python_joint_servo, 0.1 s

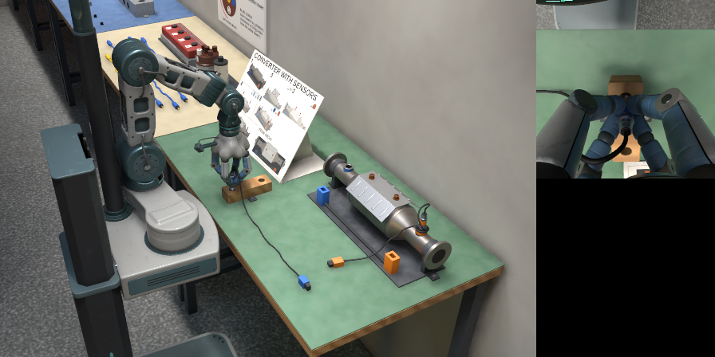R joints -101 98 -4 134 0 50 -47, 288 176 74, 0 0 -100, 65 76 0, 12, tips 0 -13 158, 14 0 157, 0 18 158, -17 0 158. Torso joints 577. Base. Camera -210 -1246 1118, 33 75 -57, 92 -40 0
arm.servo_j([-1.768, 1.718, -0.063, 2.336, 0.001, 0.871, -0.817])
arm.gripper.move(0.012)
arm.move_thumb(0.000, -0.013, 0.158)
arm.move_index(0.014, 0.000, 0.157)
arm.move_middle(0.000, 0.018, 0.158)
arm.move_ring(-0.017, 0.000, 0.158)
torso.move(0.577)
base.move(0.000, 0.000, 0.000)

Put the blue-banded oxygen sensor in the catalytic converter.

arm.servo_j([-1.739, 1.708, -0.090, 2.277, 0.001, 0.957, -0.846])
arm.gripper.move(0.000)
arm.move_thumb(0.000, -0.005, 0.154)
arm.move_index(0.005, 0.000, 0.153)
arm.move_middle(0.000, 0.006, 0.152)
arm.move_ring(-0.004, 0.000, 0.152)
